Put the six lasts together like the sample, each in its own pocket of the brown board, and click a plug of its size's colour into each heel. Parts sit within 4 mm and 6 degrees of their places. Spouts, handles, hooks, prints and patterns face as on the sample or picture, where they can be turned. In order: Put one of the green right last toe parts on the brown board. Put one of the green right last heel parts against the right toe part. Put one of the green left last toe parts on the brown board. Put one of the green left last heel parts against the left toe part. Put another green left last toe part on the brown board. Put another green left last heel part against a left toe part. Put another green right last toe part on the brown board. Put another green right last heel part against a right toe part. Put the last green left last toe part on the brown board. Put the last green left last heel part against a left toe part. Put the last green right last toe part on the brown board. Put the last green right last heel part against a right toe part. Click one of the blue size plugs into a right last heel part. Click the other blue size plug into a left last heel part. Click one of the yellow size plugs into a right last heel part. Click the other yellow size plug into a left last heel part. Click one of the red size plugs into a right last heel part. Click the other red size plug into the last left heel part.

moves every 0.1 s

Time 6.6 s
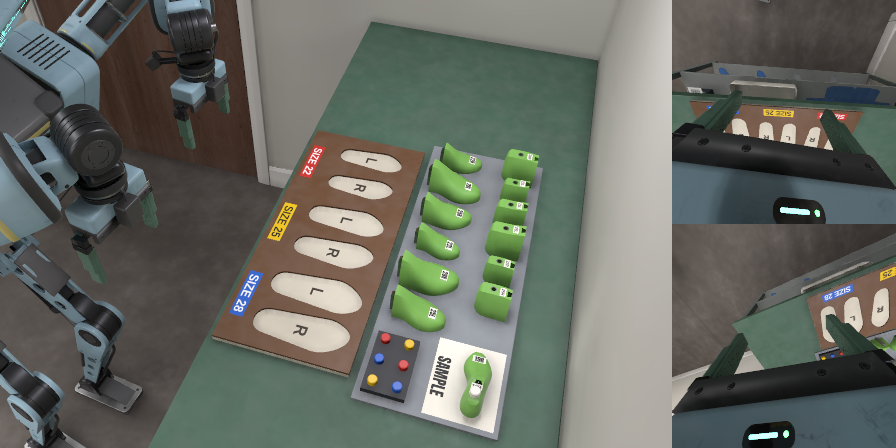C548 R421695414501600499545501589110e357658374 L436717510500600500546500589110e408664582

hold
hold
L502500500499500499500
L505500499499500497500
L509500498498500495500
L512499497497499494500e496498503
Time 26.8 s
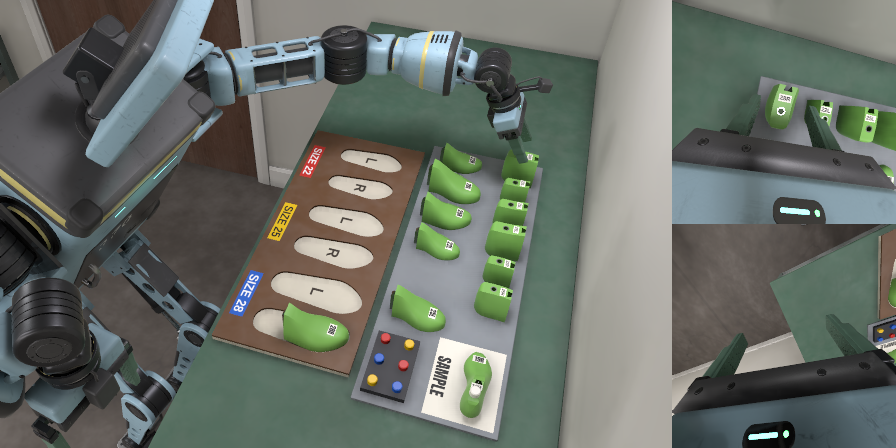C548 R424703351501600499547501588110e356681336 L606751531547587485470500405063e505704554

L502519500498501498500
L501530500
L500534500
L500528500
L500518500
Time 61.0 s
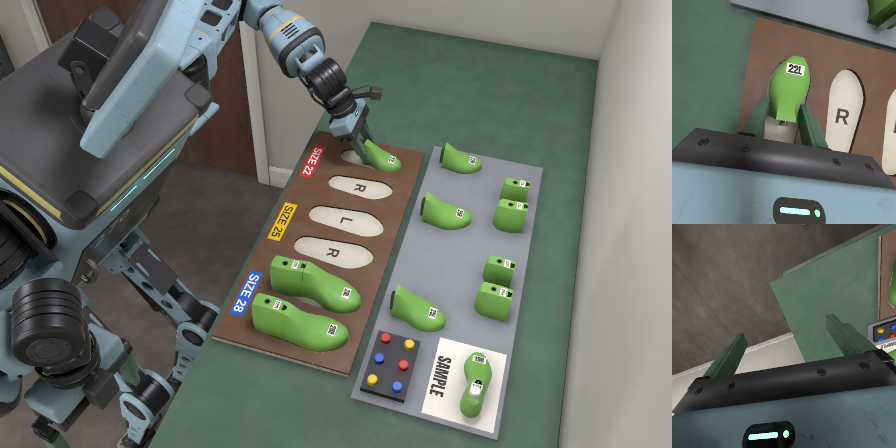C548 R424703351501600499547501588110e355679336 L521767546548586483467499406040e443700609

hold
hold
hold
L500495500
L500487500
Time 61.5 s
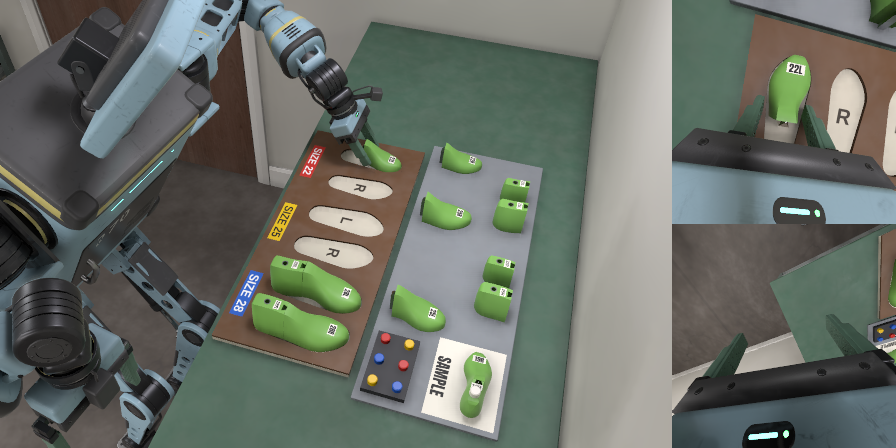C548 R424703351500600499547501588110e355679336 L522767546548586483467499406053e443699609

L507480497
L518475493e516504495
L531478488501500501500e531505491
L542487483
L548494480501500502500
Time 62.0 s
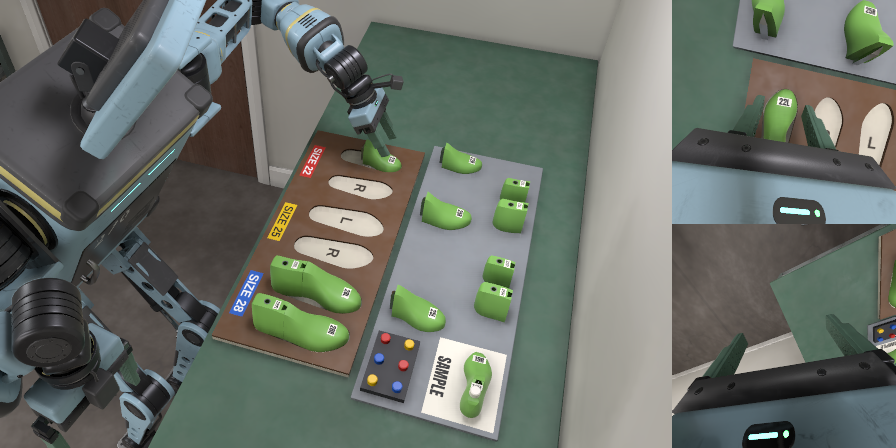C548 R424703351500600499547501588110e355679336 L534757541547587483467499406053e455700605

L549496480501499502500
L549496480
L548496481501500501500
L548496481501500502500
L548496480e540497466
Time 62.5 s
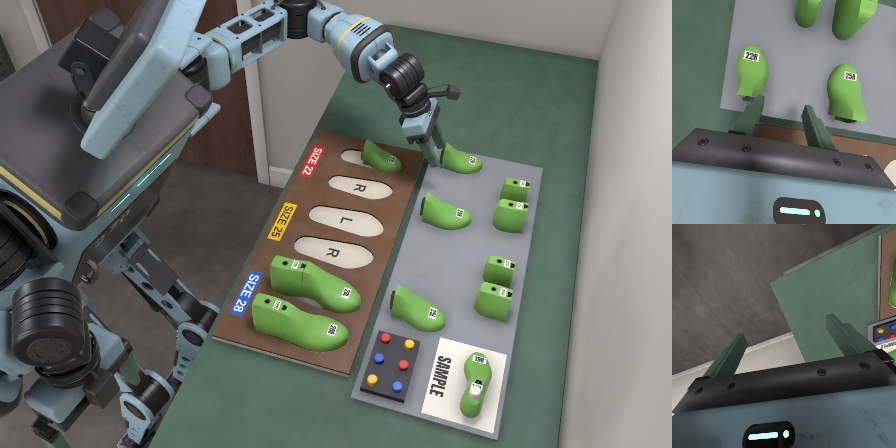C548 R424702351501600499547501588110e355679336 L561754530543589484468499405053e480701590

L549496480501499501500e536498463
L549494481501499501500e534498460
L547497481501500502500e532498456
L547496482501500501500
L543496483
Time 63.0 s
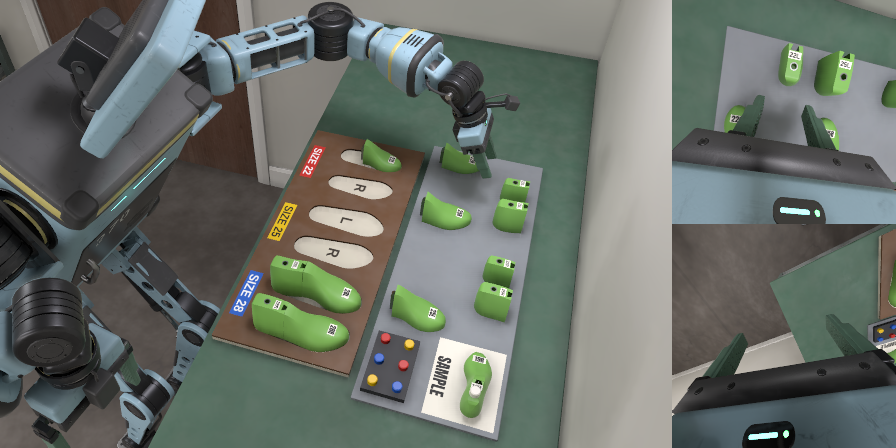C548 R424703351500600499547501588110e355679336 L587752519540590485468499405053e499700566

L539497485501500501500
L531499488
L518504493
L508508499
L503507501
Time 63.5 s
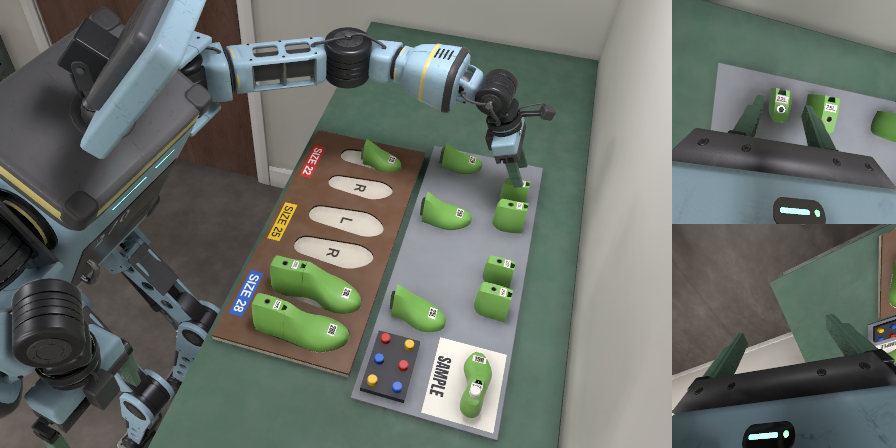C548 R424703350500600499547501588110e355679336 L600753513539591486468499405053e506701546

L502504500
hold
hold
hold
hold
hold
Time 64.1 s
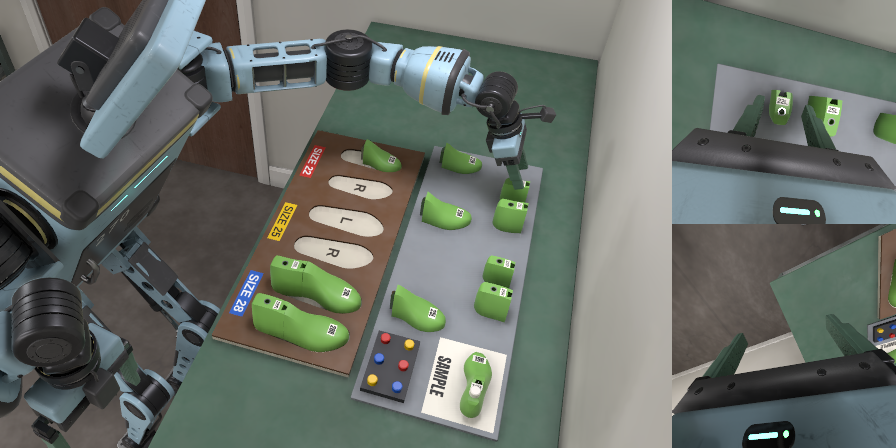C548 R424703351501600499547501588110e355679336 L601754513539591486468499405053e506702546

L500507500500499500500
L500515501
L500524501500499500500
L500527500
L499523499
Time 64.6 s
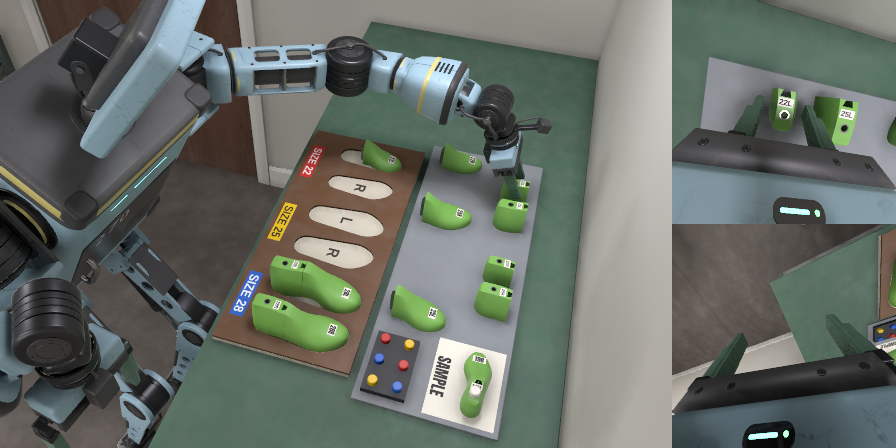C548 R424703351501600499547501588110e355679336 L601763513539591487470499405053e506706545

L499515499
L500507500
hold
L500500500
L500500500500500500476
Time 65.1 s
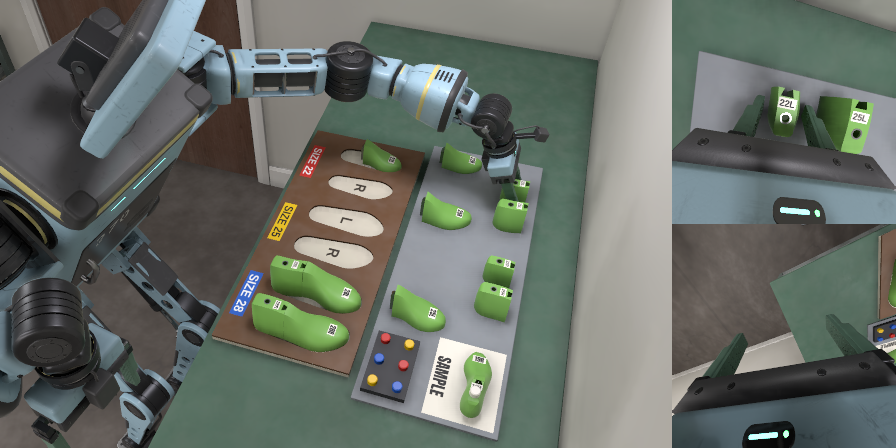C548 R424703351501600499547501588110e355679336 L601767513539591487470499405053e506708544

hold
hold
hold
hold
hold
L500492500
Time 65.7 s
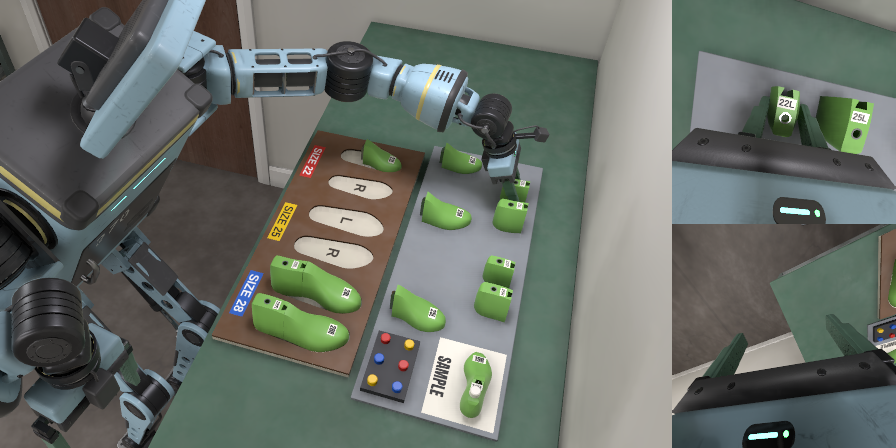C548 R424703351500600499547501588110e355679336 L601767513539591487470499405040e506708544

L498485501
L487482505
L475484510
L465488515
L459492516
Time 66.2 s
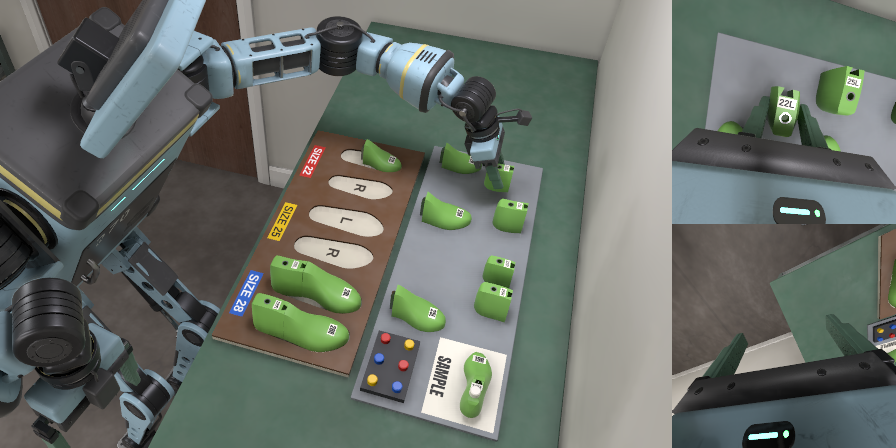C548 R424703351501600499547501588110e355679336 L591759517540591487470500405040e502703560

L455494517
L452494518
L451493519
L451493519
L451493519
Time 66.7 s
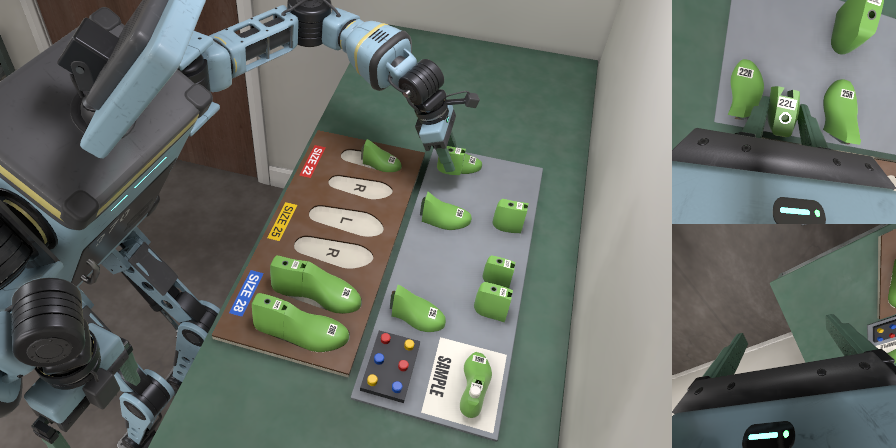C548 R424703351500600499547501588110e355679336 L563756528540591487470500405040e486701584

L452493518
L452493518
L451494519
L451493519499500501500e458500526
Re501503499 L451493518e456503523
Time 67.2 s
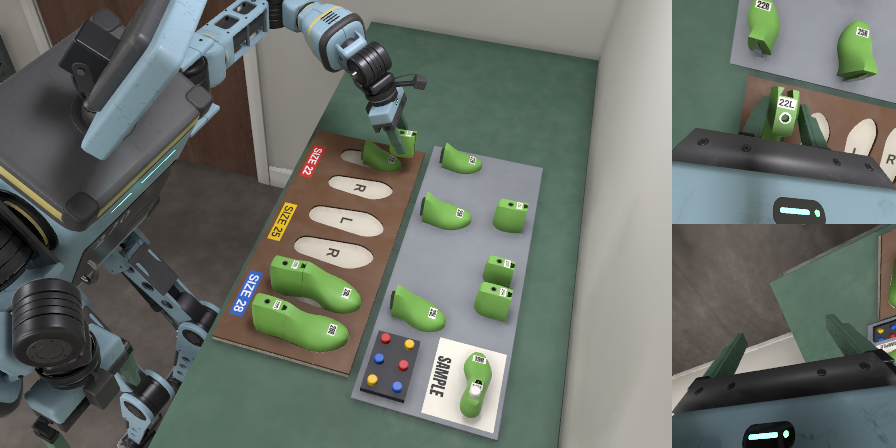C548 R424703351500600499547501588110e355679336 L536752539540591487470499405040e465700601

L451493518e454504519
L453493518e453502516
L457496517e456502512
L464496514e461502508
L476501509
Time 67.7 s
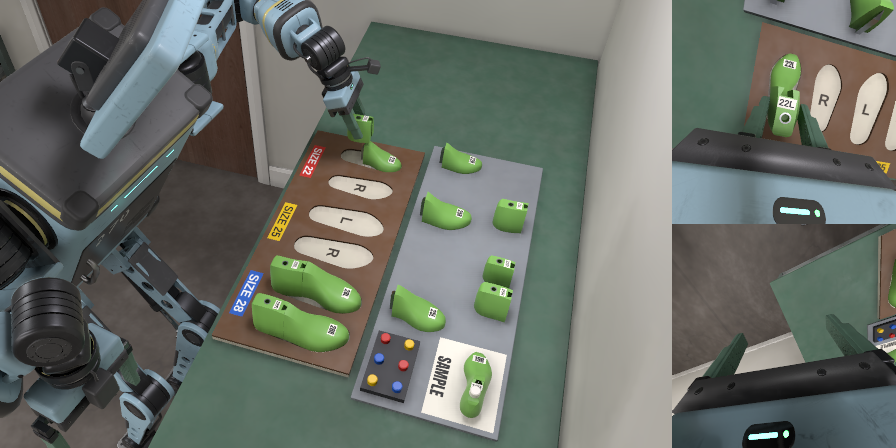C548 R424702351501600499547501588110e355679336 L514749547540591487470499405040e440701609

L489506504
L497507502
L499505501
L499503501
hold
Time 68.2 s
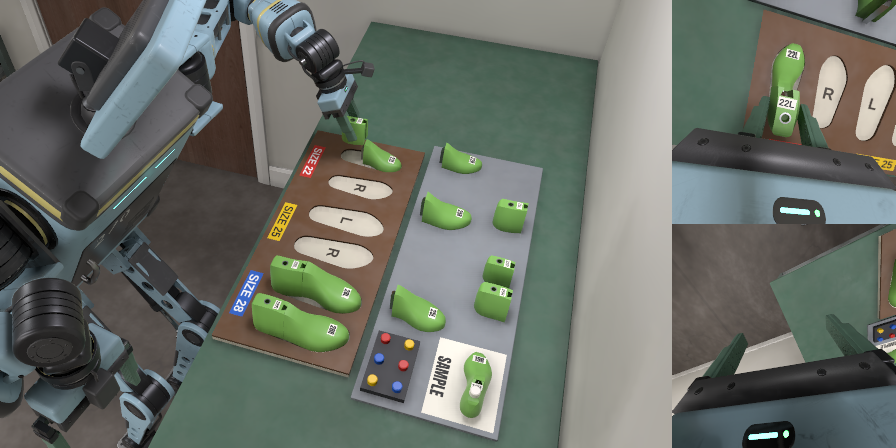C548 R424703351500600499547501588110e355679336 L512752548539591487470499405040e436701610

hold
hold
L500504500
L499509500501499499500
L499512500
L499514500
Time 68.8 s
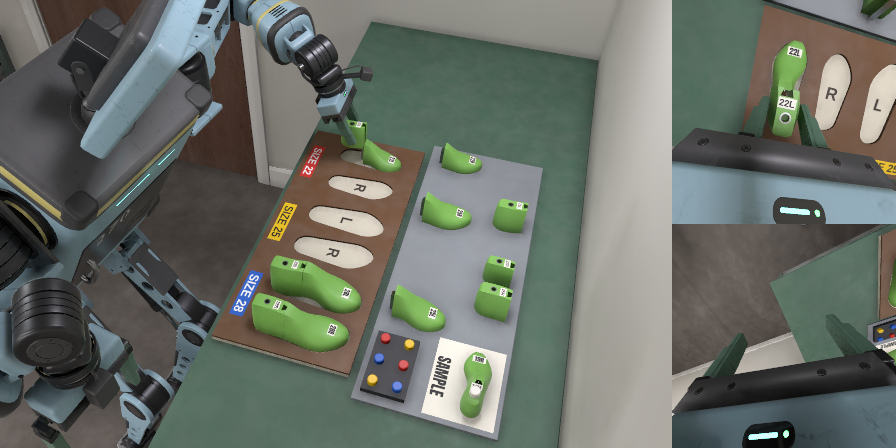C548 R424703351501600499547501588110e355679336 L512756548540591488470500404040e436701610

L500517500
L500520500
L500518500e502503500
Re499498501 L500514501
L500511500
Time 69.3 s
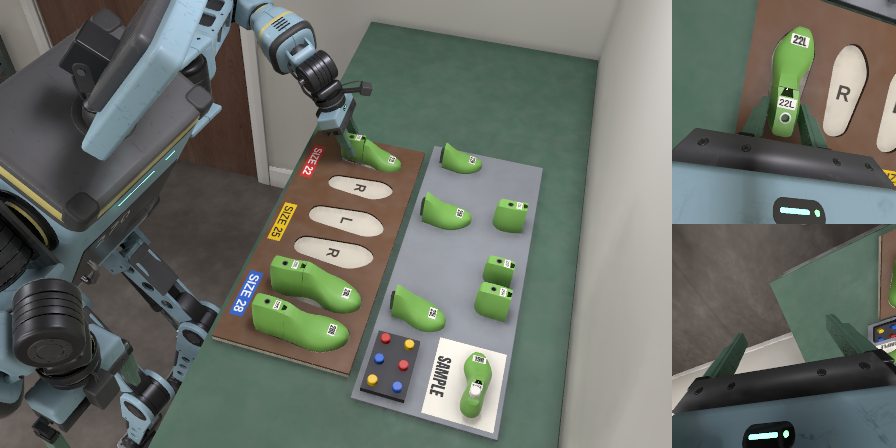C548 R424703351500600499547501588110e355679336 L512765548540591488470500404040e438701610

L500509500
L500505500
hold
hold
L500502500500500501513
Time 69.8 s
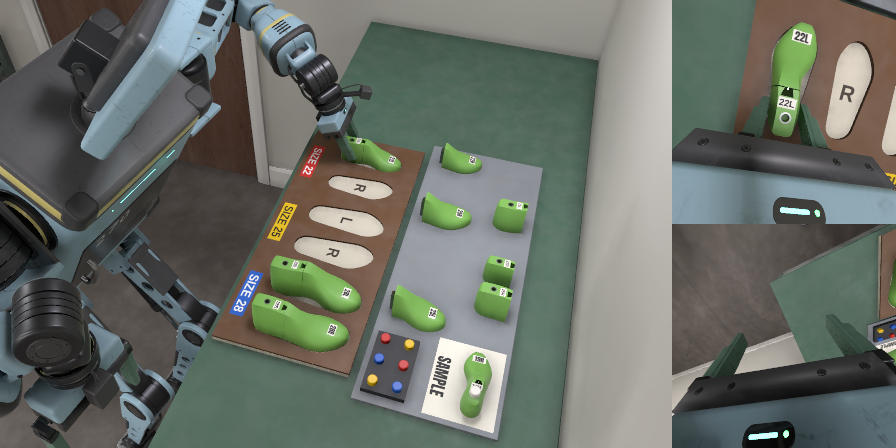C548 R424703351501600499547501588110e355679336 L512767548540591488470500404040e438701609

hold
hold
hold
hold
L500495500
L500488500
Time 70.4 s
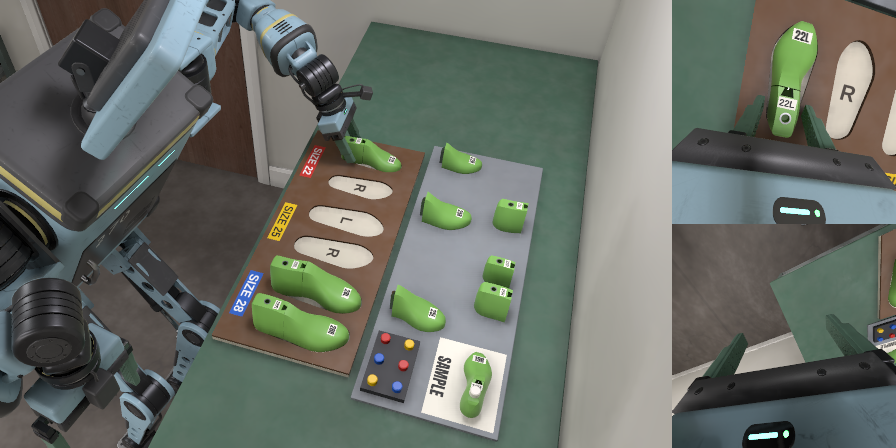C548 R424703351500600499547501588110e355679336 L512767548539591488470500404053e439701609

L500476500
L500467500e494501501
L500463500e495502501
L501465500e499502500
L501474500e501501500
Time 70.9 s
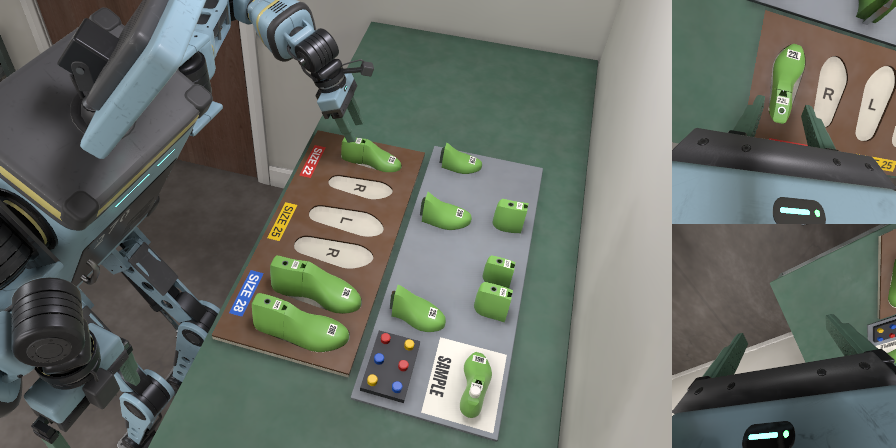C548 R424703351500600499547501588110e355679336 L512750548539591488470500405053e436701610

L501483500e500501501
L500492500
hold
hold
hold
B500501505
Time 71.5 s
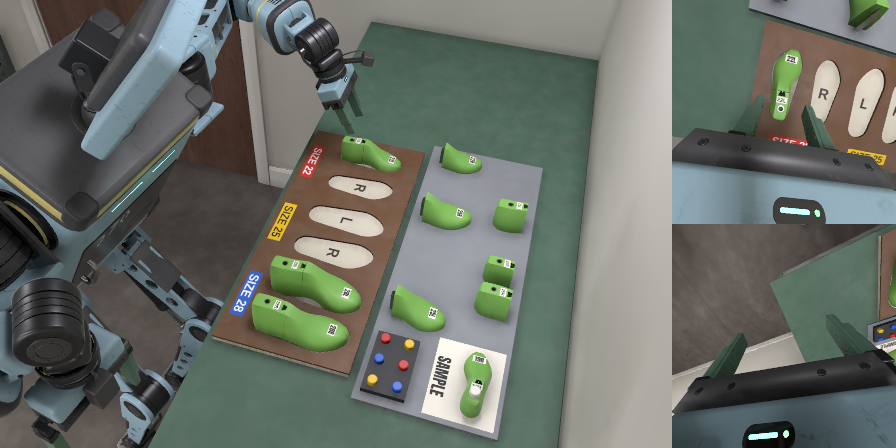C548 R424703351501600499547501588110e355679336 L512745548539591488470500405053e437701610

B500503515
B500505526
B500508536
B500510546
B500511554
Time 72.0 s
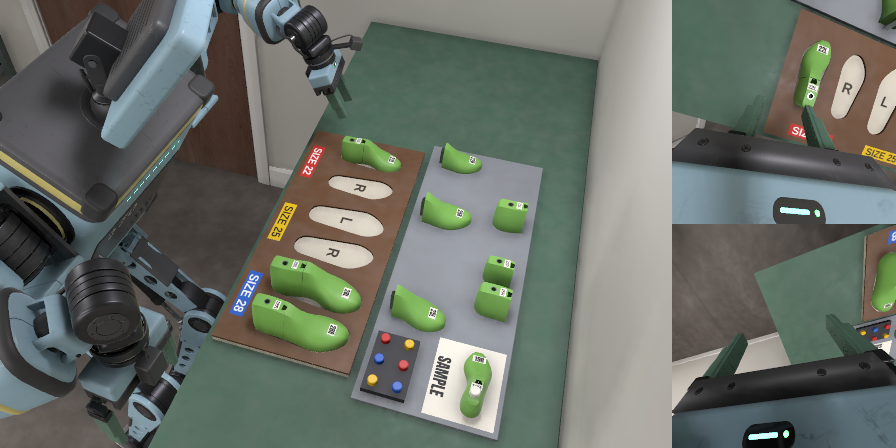C548 R439703359501600499537501593110e372679337 L505745565541591492481500402053e423701618

B500513561
B500514568
B500515573
B500516576
B500516577
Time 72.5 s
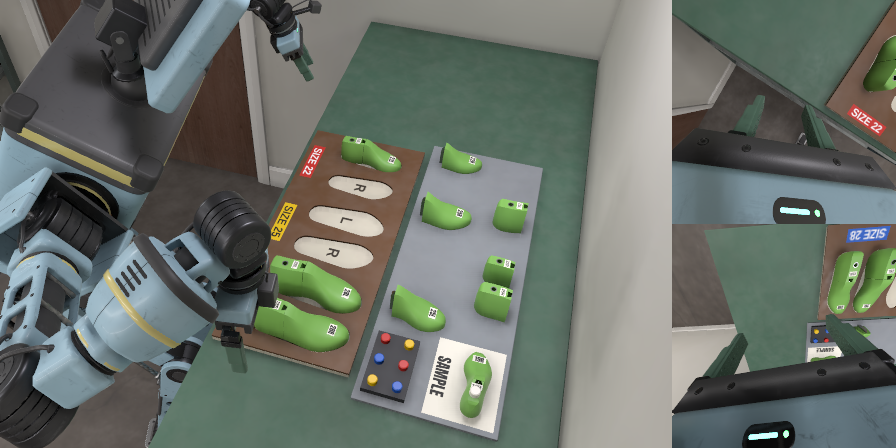C548 R472703386501600499512501599110e413679347 L482745602541591503507500400053e389701632

B500516578
L500500500 B500516578
B500516576
B500515572
B500514566
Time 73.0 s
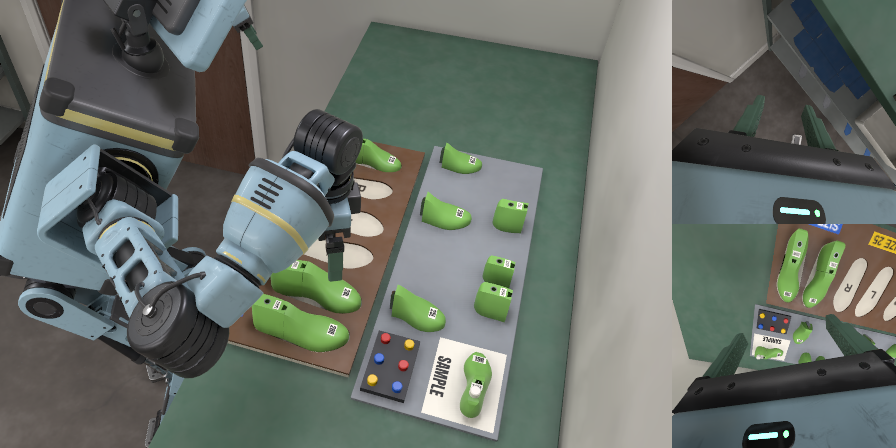C548 R499703425501600499483501598110e453679370 L446746635539591514536500407053e348701636

B500513560
B500511552
B500509543
B500507533
B501505524
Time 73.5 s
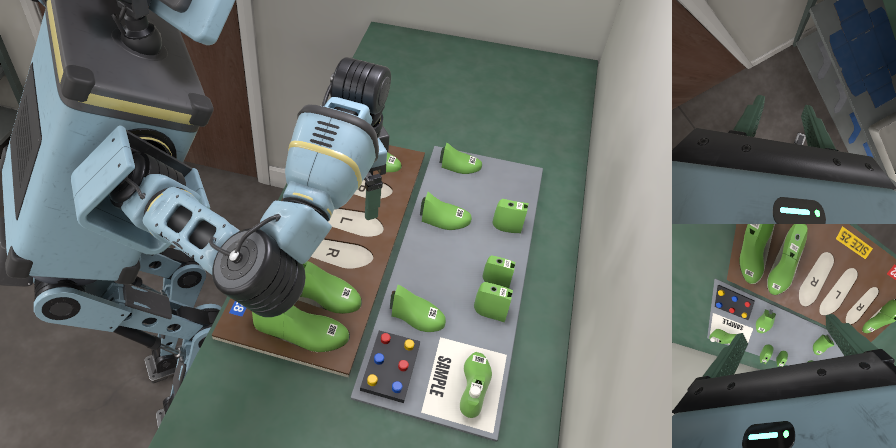C548 R509703453501600499465501594110e475679391 L418746649535591521552500415053e322701633

B501502513
hold
hold
hold
hold
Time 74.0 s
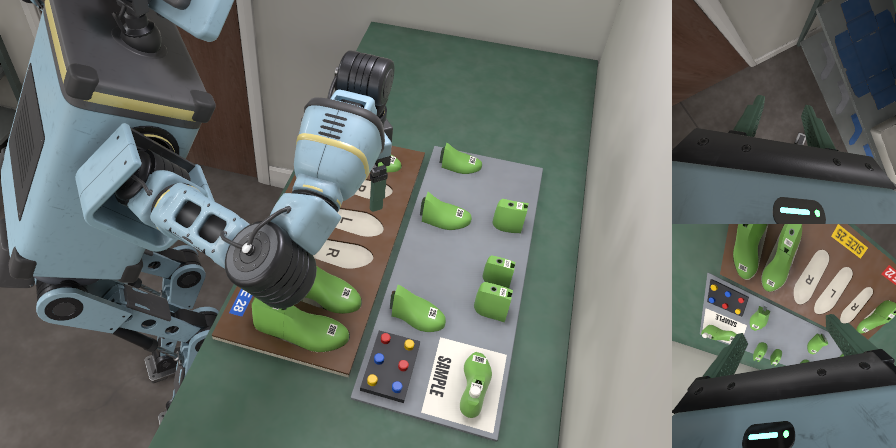C548 R510703456501600500463501593110e477679394 L415745650535591522554500416053e320701632

hold
hold
hold
R503502505502506500460 L507498498500501500500
R506504512504513500460 L516496496
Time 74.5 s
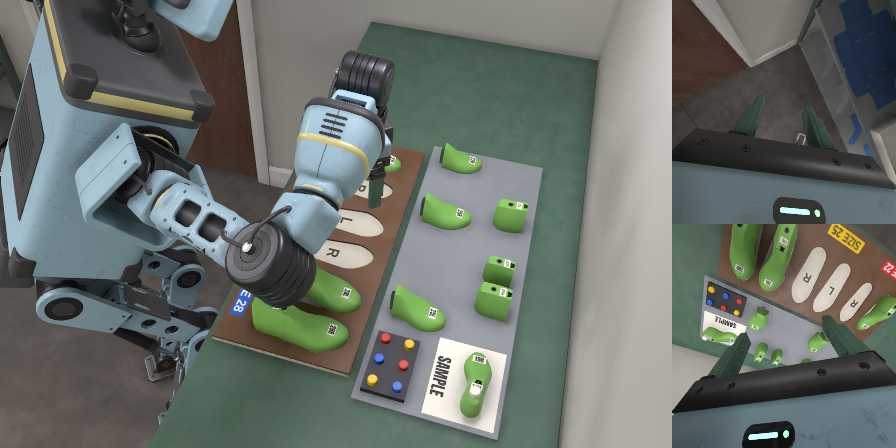C548 R511703458501600502469499595093e478679394 L417745650535591522553500415053e321701633

R512508521507522500460 L528492493500502500500
R516511528510530500472 L539489490500504500500
R519512532512535501500 L545488488500504500500
R520512534513536500500 L547487487500504499500
R520512533513536500500 L547487488500504499500
